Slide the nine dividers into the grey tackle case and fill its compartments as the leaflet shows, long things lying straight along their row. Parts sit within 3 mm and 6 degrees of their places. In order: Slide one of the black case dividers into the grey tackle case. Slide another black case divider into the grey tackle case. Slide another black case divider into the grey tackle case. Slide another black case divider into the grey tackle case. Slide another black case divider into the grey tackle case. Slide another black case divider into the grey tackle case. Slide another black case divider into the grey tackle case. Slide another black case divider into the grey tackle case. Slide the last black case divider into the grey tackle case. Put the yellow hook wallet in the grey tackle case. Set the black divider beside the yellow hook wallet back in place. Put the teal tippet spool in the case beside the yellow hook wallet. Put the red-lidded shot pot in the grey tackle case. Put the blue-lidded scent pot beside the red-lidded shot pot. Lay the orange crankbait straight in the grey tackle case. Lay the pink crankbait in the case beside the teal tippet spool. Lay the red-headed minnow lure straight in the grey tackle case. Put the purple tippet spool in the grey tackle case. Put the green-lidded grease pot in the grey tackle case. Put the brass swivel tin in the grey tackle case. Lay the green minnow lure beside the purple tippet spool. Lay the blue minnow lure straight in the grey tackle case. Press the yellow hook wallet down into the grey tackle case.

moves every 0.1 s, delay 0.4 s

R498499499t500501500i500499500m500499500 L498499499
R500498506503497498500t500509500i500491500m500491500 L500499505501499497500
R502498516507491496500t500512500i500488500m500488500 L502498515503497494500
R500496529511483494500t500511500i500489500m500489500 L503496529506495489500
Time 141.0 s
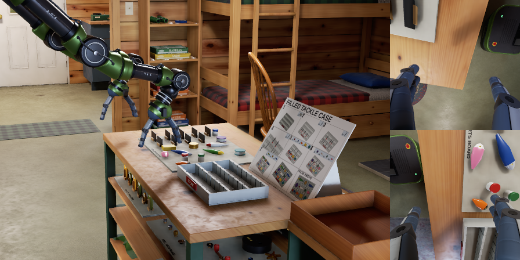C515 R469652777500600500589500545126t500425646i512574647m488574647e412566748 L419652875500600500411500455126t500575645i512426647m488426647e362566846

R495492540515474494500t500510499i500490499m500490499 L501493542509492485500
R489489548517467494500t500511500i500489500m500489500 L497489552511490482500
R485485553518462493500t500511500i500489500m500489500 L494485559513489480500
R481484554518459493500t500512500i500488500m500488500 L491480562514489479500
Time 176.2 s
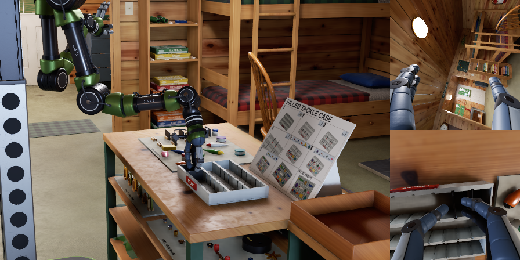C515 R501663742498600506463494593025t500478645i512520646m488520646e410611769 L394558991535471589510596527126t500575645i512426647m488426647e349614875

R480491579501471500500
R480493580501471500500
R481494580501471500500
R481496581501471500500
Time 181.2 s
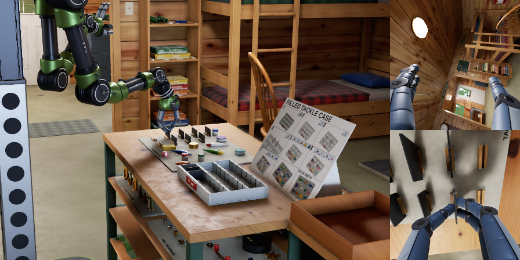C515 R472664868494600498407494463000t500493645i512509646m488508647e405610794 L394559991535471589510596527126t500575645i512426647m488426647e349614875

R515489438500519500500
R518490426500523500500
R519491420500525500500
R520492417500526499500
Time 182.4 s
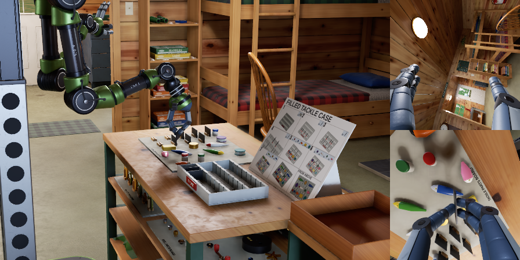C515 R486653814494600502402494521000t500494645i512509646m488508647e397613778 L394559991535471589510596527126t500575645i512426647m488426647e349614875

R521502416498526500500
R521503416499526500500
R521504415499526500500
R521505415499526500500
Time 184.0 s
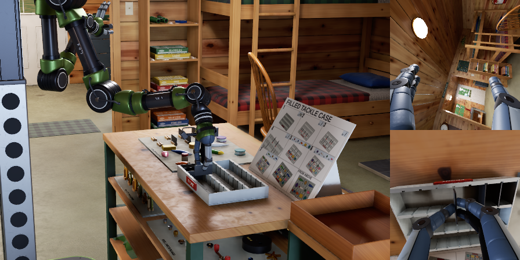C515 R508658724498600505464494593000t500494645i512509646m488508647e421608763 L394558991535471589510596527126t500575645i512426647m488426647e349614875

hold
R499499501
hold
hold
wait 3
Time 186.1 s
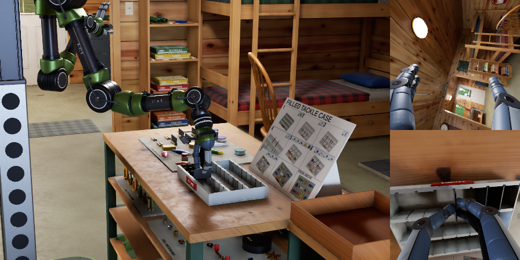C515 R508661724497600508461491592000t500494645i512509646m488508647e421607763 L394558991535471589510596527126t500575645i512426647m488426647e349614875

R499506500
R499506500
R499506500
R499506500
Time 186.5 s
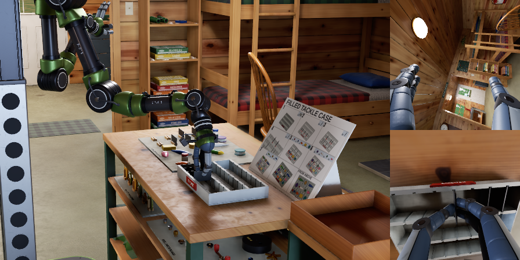C515 R508663724497600508461491592000t500494645i512509646m488508647e421607763 L394558991535471589510596527126t500575645i512426647m488426647e349614875

R499506500
R499506500t500518490
R499506500
R499506500
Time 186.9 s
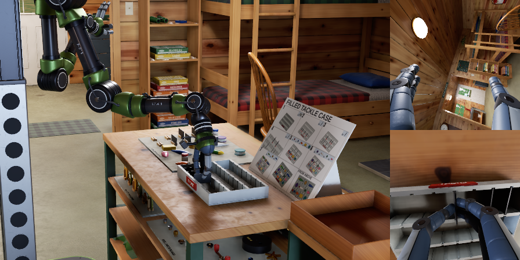C515 R508666724497600508461491592000t500494645i512509646m488508647e421607763 L394558991535471589510596527126t500575645i512426647m488426647e349614875

R499505500
hold
hold
hold
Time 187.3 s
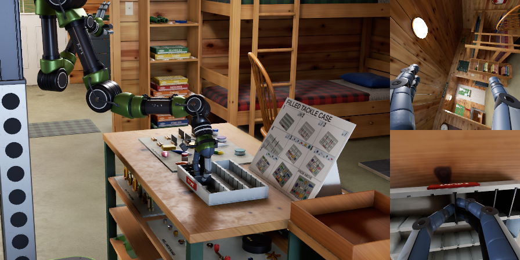C515 R508668724497600508461491592000t500494645i512509646m488507647e421607763 L394558991535471589510596527126t500575645i512426647m488426647e349614875

R499501500t500514493i500488494m500486493
Rt500505498i500496498m500495498
Rt500499500i500501500m500501500
R499499500t500498500i500502500m500502500
R499496500t500497500i500503500m500503500
R499490500t500496500i500504500m500504500
R499483500t500486500i500512501m500511500
R498477502i500509500
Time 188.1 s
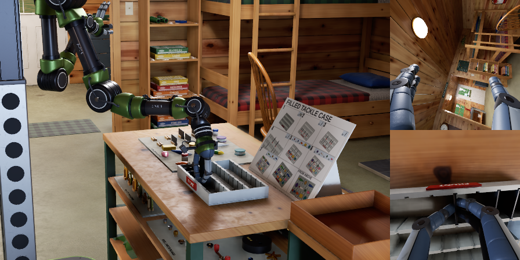C515 R508669724497600508461491592000t500492645i512510646m488509647e421607762 L394558991535471589510596527126t500575645i512426647m488426647e349614875

R496478511500496500500t500491500i500506500
R493482524500492500500
R490486543500485500500
R486489558500480500500
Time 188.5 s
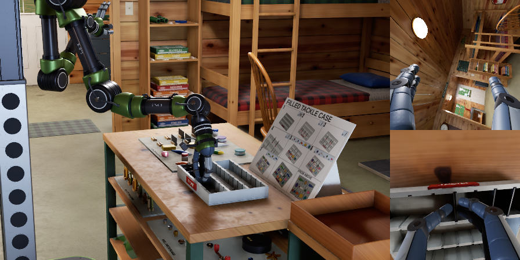C515 R508666724497600508461491592016t500484645i512518647m488516647e421608763 L394558991535471589510596527126t500575645i512426647m488426647e349614875

R484489569500476500500
R482490575500473500500
R481491578500472500500
R481493579500472500500
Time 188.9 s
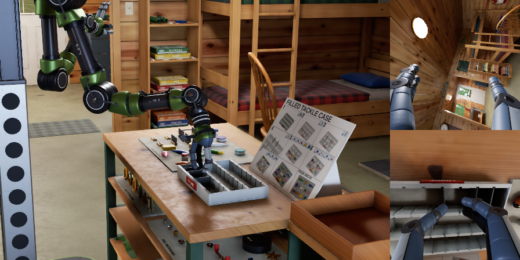C515 R506661730496600508454491589026t500478645i512521646m488521647e417609765 L394558991535471589510596527126t500575645i512426647m488426647e349614875

R481495579500472499500
R481496578500472499500
R481497578500472499500
R481498579501472500500
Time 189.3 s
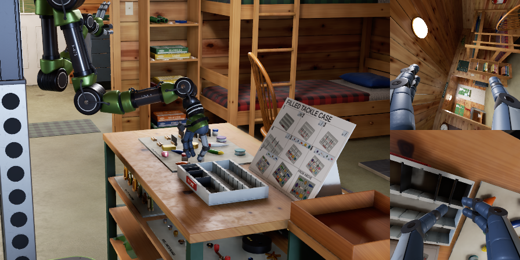C515 R501657753494600506431492572026t500478645i512521646m488521647e407612771 L394558991535471589510596527126t500575645i512426647m488426647e349614875

R481499579501472500500
R481501579501472500500
R481503579501472499500
R481504579501472499500
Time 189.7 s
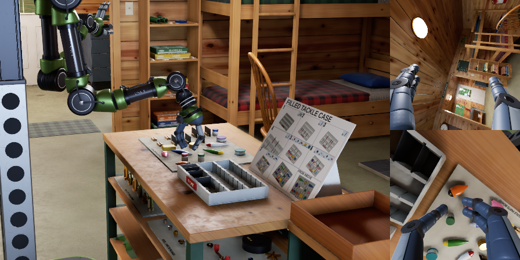C515 R495656782494600502411494544026t500478645i512521646m488521647e399613774 L394558991535471589510596527126t500575645i512426647m488426647e349614875

R481506579501473499500
R482506579501473500500
R482508577501473500500
R483508573501474500500
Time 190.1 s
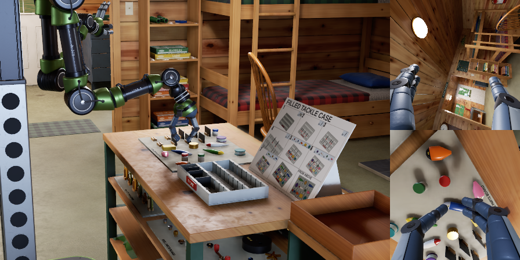C515 R489656807494600500401494515026t500478645i512521646m488521647e397613776 L394559991535471589510596527126t500575645i512426647m488426647e349614875

R485509562501478500500
R488509548502483500500
R492507529502490500500
R496503514
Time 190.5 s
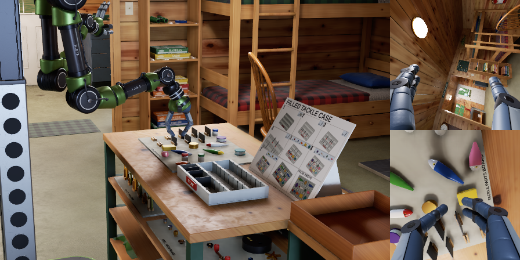C515 R483658832495600498401494484026t500478645i512521646m488521647e399613780 L394559991535471589510596527126t500575645i512426647m488426647e349614875

R499501504501498500500
hold
hold
hold
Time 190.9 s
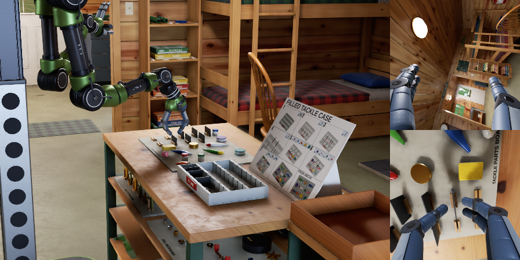C515 R480661847495600498406495467026t500478645i512521646m488521647e402612785 L394559992535471589510596527126t500575645i512426647m488426647e349614875

R499499499
hold
hold
hold
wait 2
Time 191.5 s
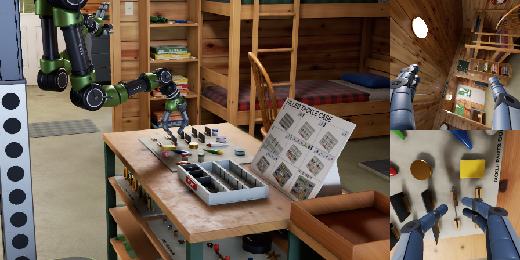C515 R480662848495600498406495466026t500478645i512521646m488521647e402612785 L394559991535471589510596527126t500575645i512426647m488426647e349614875

hold
R500500498
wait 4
R499505499t500505500i500496500m500494499
R499511499
R499515499500499499500t500505500i500496500m500494499
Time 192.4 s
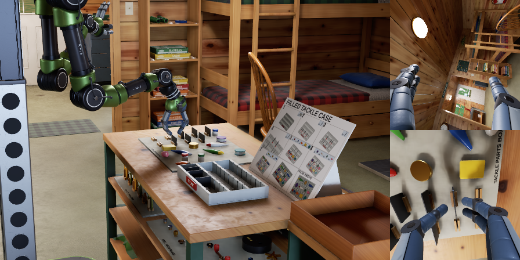C515 R480662848495600498406495466026t500478645i512521646m488521647e402612785 L394559991535471589510596527126t500575645i512426647m488426647e349614875

R499515499t500505500i500496500m500495500
R499511499t500505500i500496500m500496500
R500507499500499500500t500505500i500496500m500496500
Rt500505500i500496500m500495500
Rt500505500i500496500
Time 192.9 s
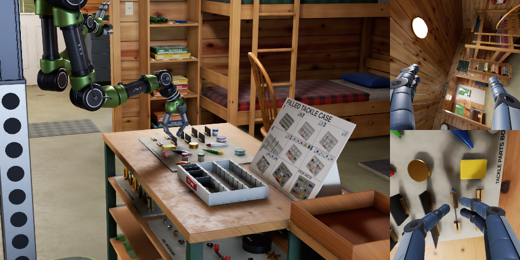C515 R480664848495600498406495465017t500482645i512517646m488516646e402612785 L394559991535471589510596527126t500575645i512426647m488426647e349614875

Rt500505500i500496500m500496500
R499499499t500505500i500495500m500495500
R499497499t500501500i500495500m500499500
R499494499t500502499i500499500m500499499
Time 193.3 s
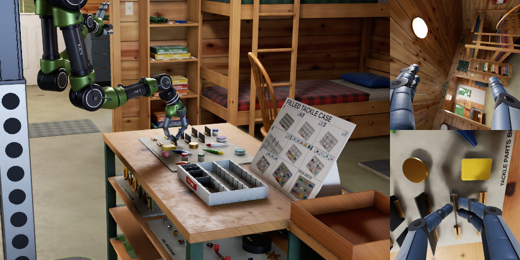C515 R480668847495600498407495464007t500488645i512513646m488511646e402612785 L394559991535471589510596527126t500575645i512426647m488426647e349614875

R499489499t500509495i500495497m500493496
R499484500t500517491i500490495m500487494
R499479500t500521488i500485492m500483492
R500475498500501500500t500520489
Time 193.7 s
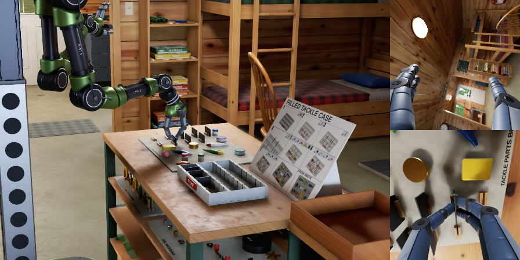C515 R480667847495600498407495464000t500491646i512509647m488509647e402612785 L394559991535471589510596527126t500575645i512426647m488426647e349614875

R502478488500504500500i500485493
R506482474500508500500t500519490
R510487455500514500500
R515489439500519500500
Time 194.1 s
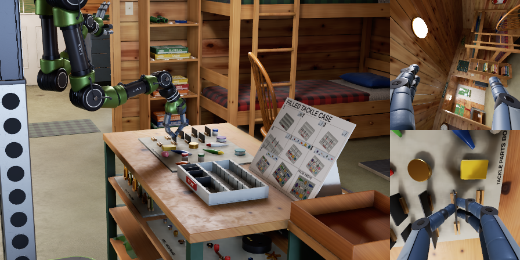C515 R480663848495600498407495464000t500494645i512509646m488508646e402612785 L394559991535471589510596527126t500575645i512426647m488426647e349614875

R517491428500523500500
R519491422500525500500
R519492419500526500500
R520492418499526500500
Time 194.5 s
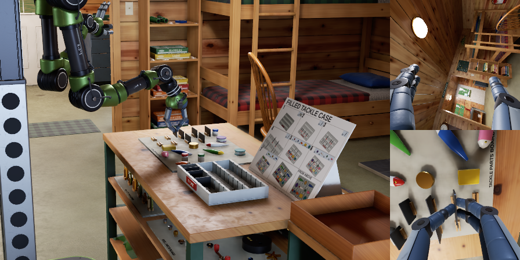C515 R481657841495600499404495471000t500494644i512508646m488508646e401612783 L394559992535471589510596527126t500575645i512426647m488426647e349614875

R519494417499526500500
R519495418499526500500
R519496418499526500500
R520497418499526500500
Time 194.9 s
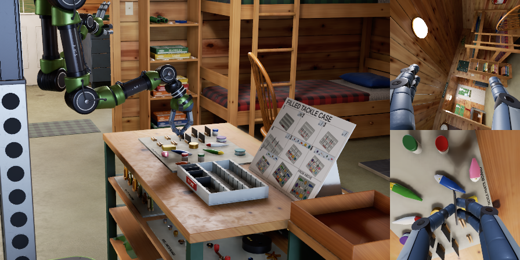C515 R487654818495600501400495497000t500494644i512508646m488508646e397613778 L394558991535471589510596527126t500575645i512426647m488426647e349614875

R520498417499526500500
R520499417499526500500
R520500417499526500500
R520502418499526500500
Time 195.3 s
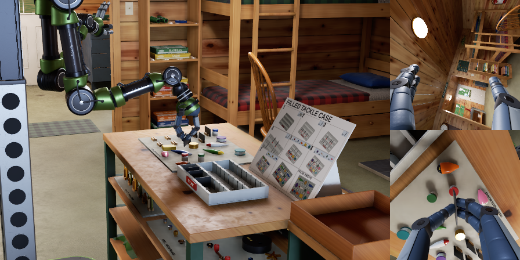C515 R494652792495600502403495525000t500494644i512508646m488508646e397613775 L394559991535471589510596527126t500575645i512426647m488426647e349614875

R520503418499526500500
R520504418499526500500
R520505417499527500500
R520505418499526499500
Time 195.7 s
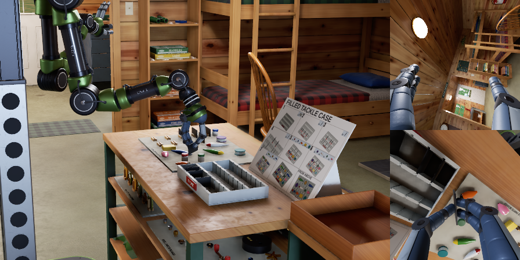C515 R500652766495600504415494552000t500494644i512508646m488508646e403613773 L394558991535471589510596527126t500575645i512426647m488426647e349614875

R519506420499526499500
R518507424499524499500
R515507435499521500500
R512507450499516500500
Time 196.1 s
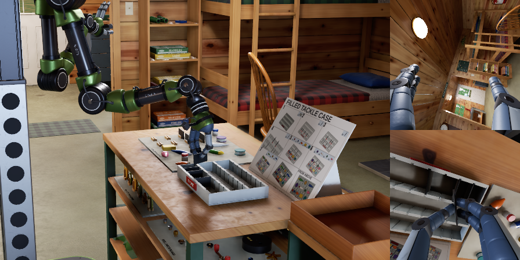C515 R507654740496600505433494574000t500494644i512508646m488508646e414610768 L394558991535471589510596527126t500575645i512426647m488426647e349614875

R507505470499510500500
R503502485
hold
hold
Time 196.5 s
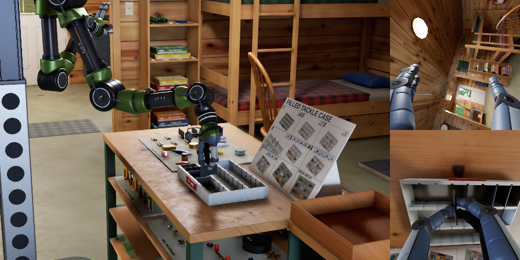C515 R513656715498600506456494590000t500494644i512508646m488508646e426605759 L394558991535471589510596527126t500575645i512426647m488426647e349614875

hold
hold
hold
Rt500518490i500484492
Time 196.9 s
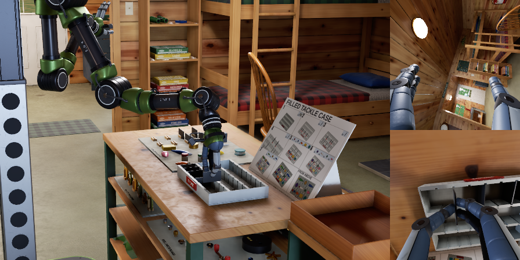C515 R515658707498600506464494593000t500494644i512508646m488508646e430602755 L394558991535471589510596527126t500575645i512426647m488426647e349614875

R499499502
hold
hold
hold
hold
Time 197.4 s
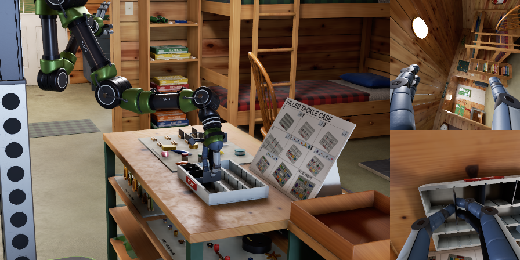C515 R515658707498600505464494593000t500494644i512508646m488508646e430602755 L394558991535471589510596527126t500575645i512426647m488426647e349614875

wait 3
R498500499501499501500
R497502498504499502500
R497503497505498503500
R497504497
R498505499
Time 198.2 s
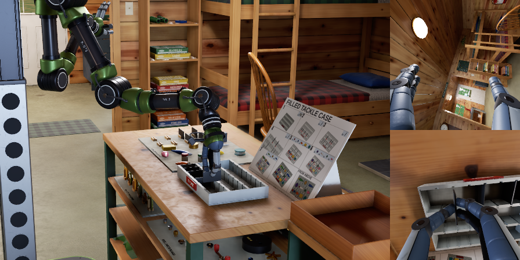C515 R515658707498600505464494593000t500494644i512508646m488508646e430602755 L394558991535471589510596527126t500575645i512426647m488426647e349614875

R499504500
R499503500
R499503500
R499503500
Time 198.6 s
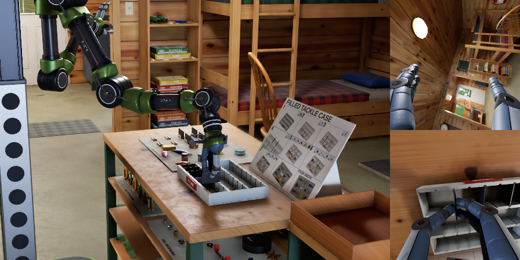C515 R514659707495599510463489592000t500494644i512508646m488508646e431601754 L394558991535471589510596527126t500575645i512426647m488426647e349614875

R499504500
R499505500
R499506501t500517491
R499506500
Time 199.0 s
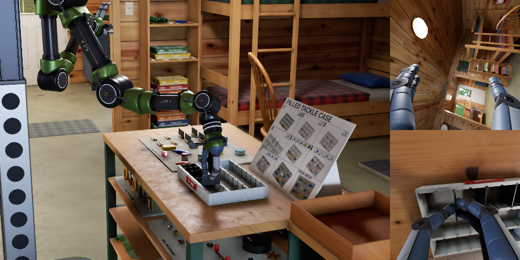C515 R514660707495599510463489592000t500494644i512508646m488508646e432601753 L394558991535471589510596527126t500575645i512426647m488426647e349614875

R499506500
R498506500
R499506500
R499506500
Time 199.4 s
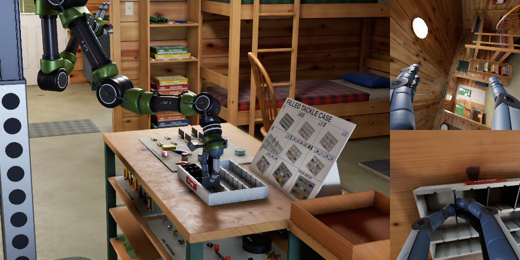C515 R514662707495599510463489592000t500494644i512508646m488508646e432601753 L394558991535471589510596527126t500575645i512426647m488426647e349614875

R499506500
R499506500
R499506500
R499506500
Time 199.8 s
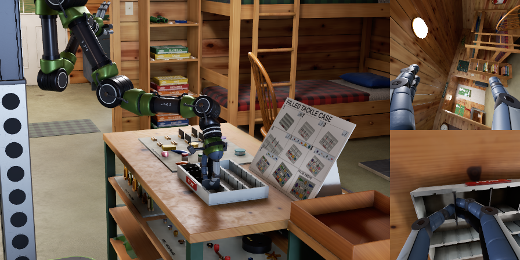C515 R514664707495599510463489592000t500494644i512508646m488508646e432601753 L394558991535471589510596527126t500575645i512426647m488426647e349614875

R499506500
R499505500
hold
R499501500
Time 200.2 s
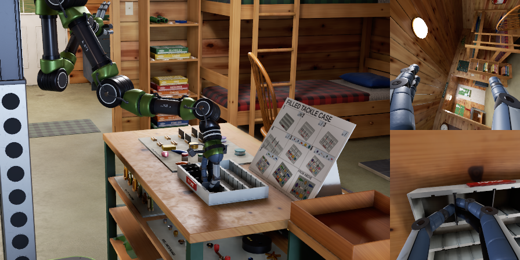C515 R514667707495599510463489592000t500494644i512508646m488508646e432601753 L394558991535471589510596527126t500575645i512426647m488426647e349614875

hold
hold
R499500500t500511495i500490495m500490495
Rt500502499i500498499m500498499
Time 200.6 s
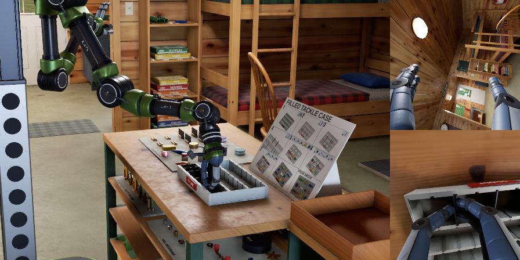C515 R514669707495599510463489592000t500494644i512508646m488508646e432601753 L394558991535471589510596527126t500575645i512426647m488426647e349614875

Rt500499500i500501500m500501500
R499498500t500498500i500502500m500502500
R499494500t500497500i500503500m500503500
R499489500t500493500i500506500m500506500
R499481500t500487500i500511500m500511500
R498477503i500508500m500509500
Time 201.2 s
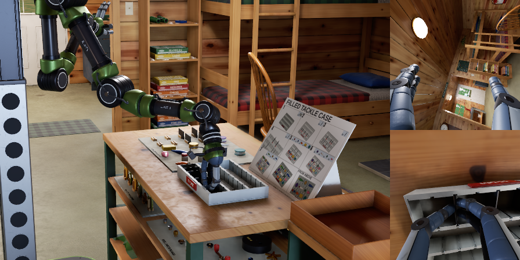C515 R514669707495599510463489592001t500492645i512510646m488509646e432601753 L394558991535471589510596527126t500575645i512426647m488426647e349614875

R497478513500497500500
R494483528500493500500i500502500
R491488548500487500500
R488490565500483500500
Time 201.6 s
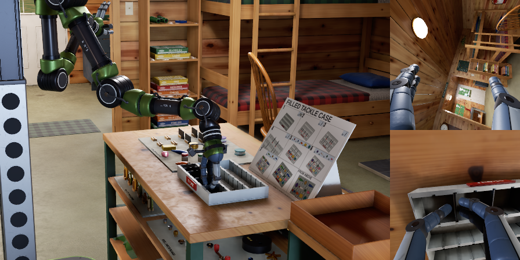C515 R514665707495599510463489592018t500483645i512518646m488517646e432601753 L394558991535471589510596527126t500575645i512426647m488426647e349614875

R486491578500479500500
R485491585500478500500
R484492587500477500500
R484493588500477499500
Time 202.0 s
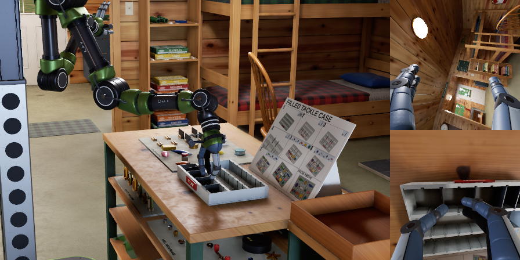C515 R512660716495599509455490589026t500478645i512521646m488521646e428604757 L394558991535471589510596527126t500575645i512426647m488426647e349614875

R484494588500476499500
R484495589500476499500
R484495589500476500500
R484496589501476500500
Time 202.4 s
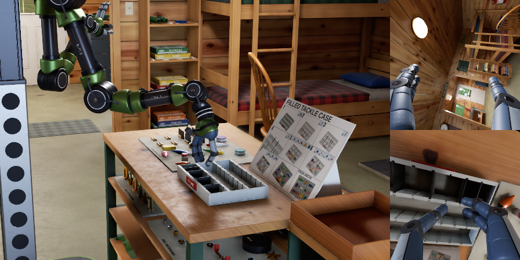C515 R508657743493600506435491575026t500478645i512521646m488521646e417609767 L394558991535471589510596527126t500575645i512426647m488426647e349614875

R485498588501476500500
R485499588501476499500
R485500589501477499500
R484501589501477499500
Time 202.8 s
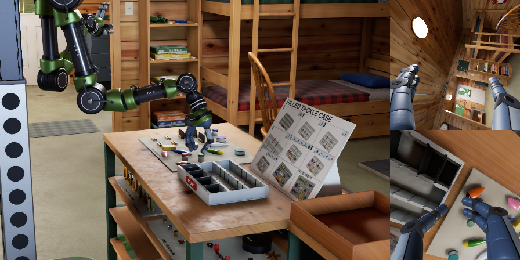C515 R503656771492600503417492555026t500478645i512521646m488521646e408612774 L394558991535471589510596527126t500575645i512426647m488426647e349614875

R484502589501477499500
R485503589501476499500
R485504589501476499500
R485504589501476500500
